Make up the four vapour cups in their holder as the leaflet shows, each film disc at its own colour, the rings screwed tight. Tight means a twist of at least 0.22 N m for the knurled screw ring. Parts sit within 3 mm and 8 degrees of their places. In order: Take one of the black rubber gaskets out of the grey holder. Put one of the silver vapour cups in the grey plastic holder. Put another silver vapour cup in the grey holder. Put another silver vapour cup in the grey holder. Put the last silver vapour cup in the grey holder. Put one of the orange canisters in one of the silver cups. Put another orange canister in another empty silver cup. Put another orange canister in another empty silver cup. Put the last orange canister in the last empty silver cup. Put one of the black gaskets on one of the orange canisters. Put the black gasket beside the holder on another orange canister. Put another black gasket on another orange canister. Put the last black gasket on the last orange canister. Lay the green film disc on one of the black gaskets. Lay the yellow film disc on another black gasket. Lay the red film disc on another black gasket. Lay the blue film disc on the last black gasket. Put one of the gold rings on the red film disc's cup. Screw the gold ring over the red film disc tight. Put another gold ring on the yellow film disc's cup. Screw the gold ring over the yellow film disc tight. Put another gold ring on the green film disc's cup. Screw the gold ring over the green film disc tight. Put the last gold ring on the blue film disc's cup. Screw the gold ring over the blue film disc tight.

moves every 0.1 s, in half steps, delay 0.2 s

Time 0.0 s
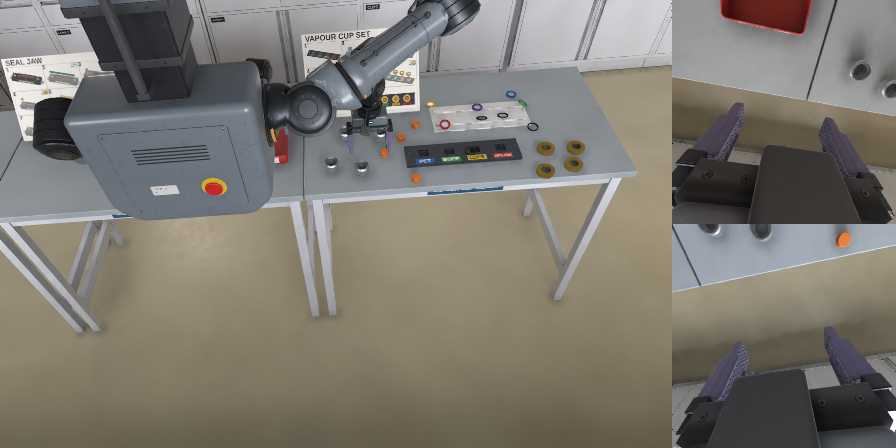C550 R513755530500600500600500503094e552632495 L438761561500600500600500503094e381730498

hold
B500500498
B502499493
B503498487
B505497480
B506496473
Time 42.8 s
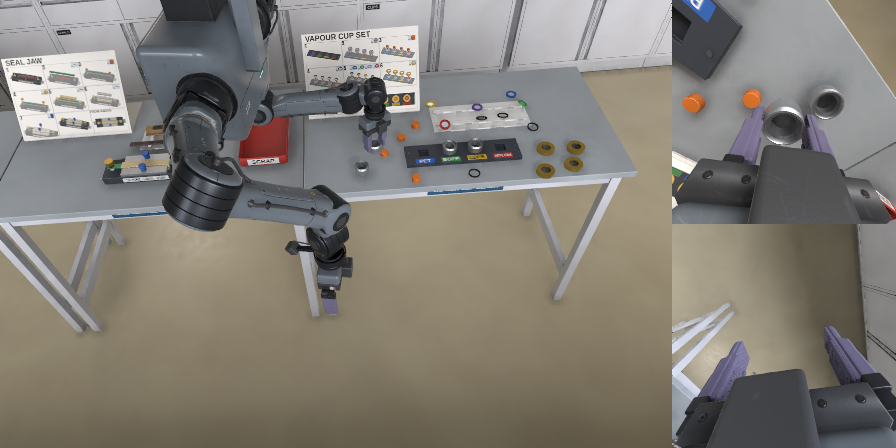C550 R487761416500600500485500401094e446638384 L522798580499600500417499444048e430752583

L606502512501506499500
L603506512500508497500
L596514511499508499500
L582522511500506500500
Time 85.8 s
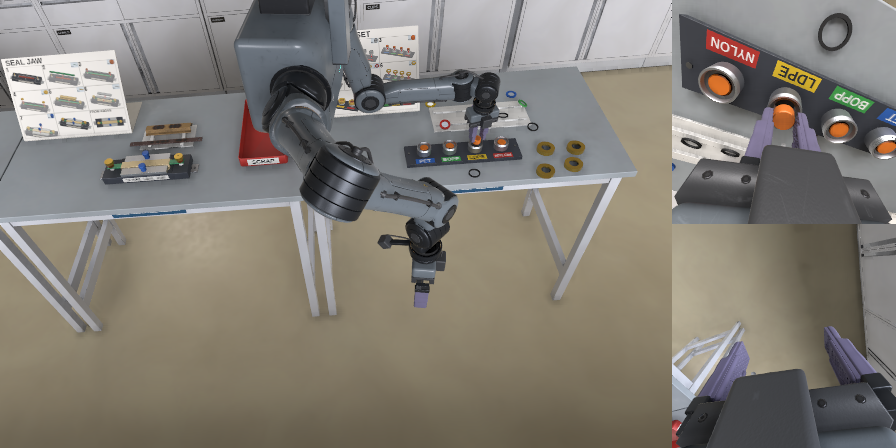C550 R537761417500600500486500401094e497638385 L606802587501600508403503477027e516749587

hold
hold
hold
hold
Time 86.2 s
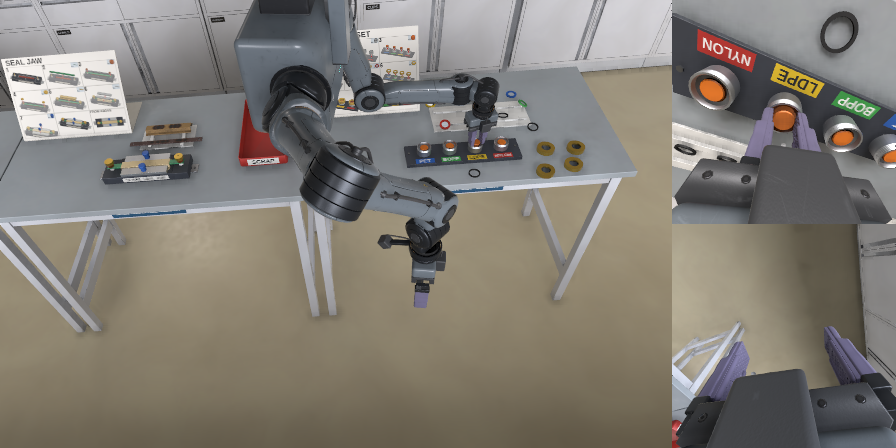C550 R537761417500600500486500401094e497638385 L606805587501600508403503477027e516748588

hold
L497500500
hold
hold
hold
L500500500500500500514
L500500500500500500512
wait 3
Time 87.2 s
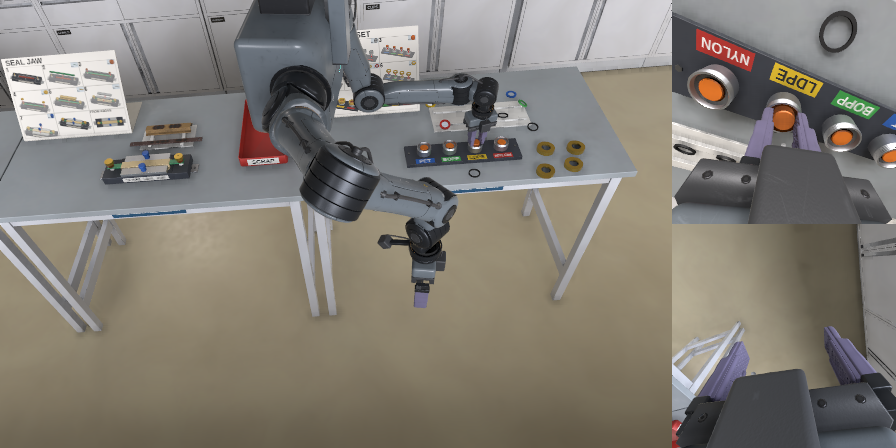C550 R537761417500600500486500401094e497638385 L605805587501600508403503477027e515749588

hold
hold
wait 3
L506488511496502499511
L511478528490502499500
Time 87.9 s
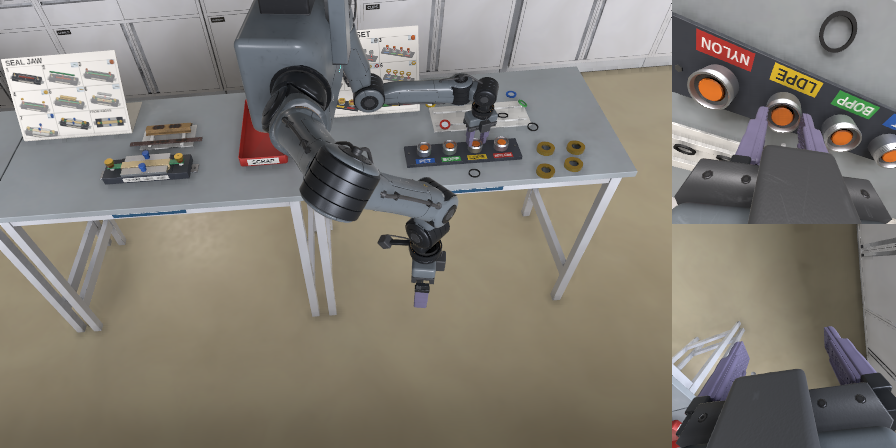C550 R537761417500600500486500401094e497638385 L605805587501600508403503477039e515749588

L520480554486504500500
L528486574483506503500
L531492582482506501500
L531498585482504499500
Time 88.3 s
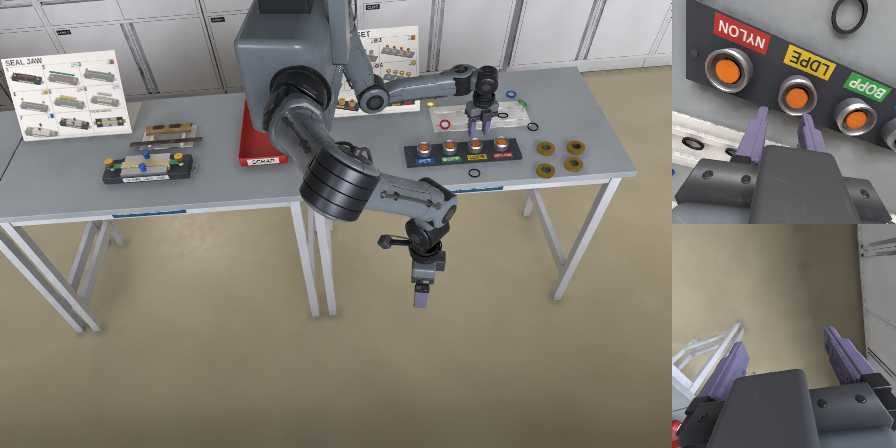C550 R537761417500600500486500401094e497638385 L608802596501600500402501479043e518748585

L528504585483504500500
L531506585483506500500
L531510579482506499500
L527514569482504499500
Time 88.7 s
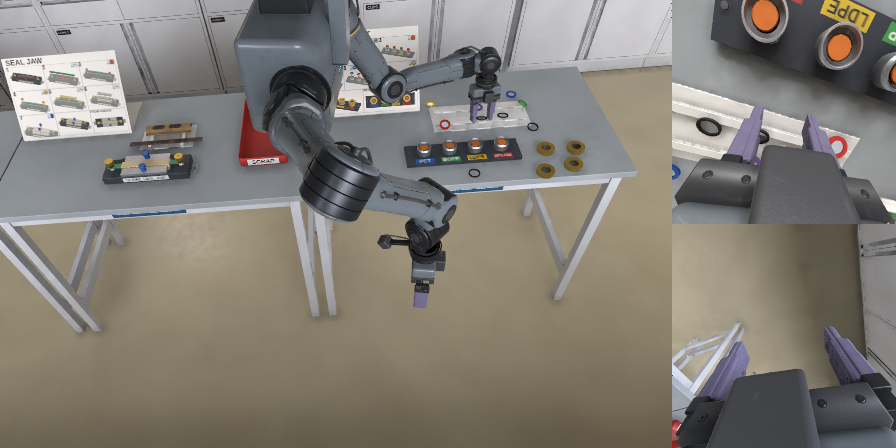C550 R537761417500600500486500401094e497638385 L615802614501599485401498483050e530742589

L515520547486504500500
L508520525489504500500
L503514508
hold
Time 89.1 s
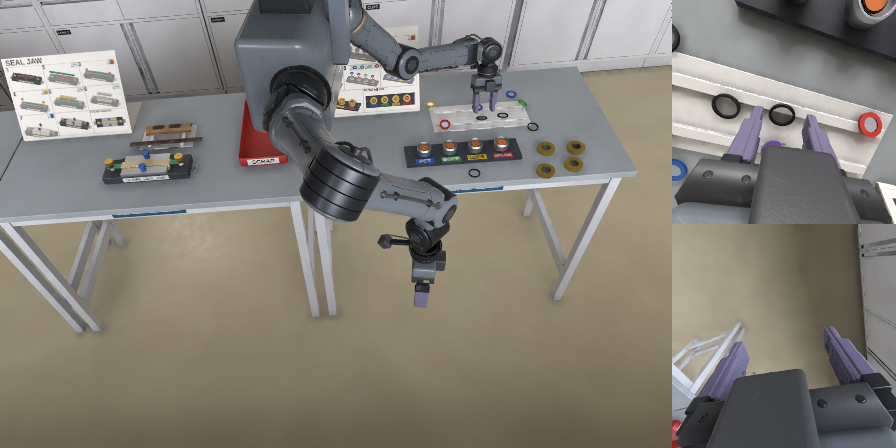C550 R537761417500600500486500401094e497638385 L619805627500596473401497488050e542732602

hold
L497518500496500499500
L496532501490500499500
L497532503487498499500
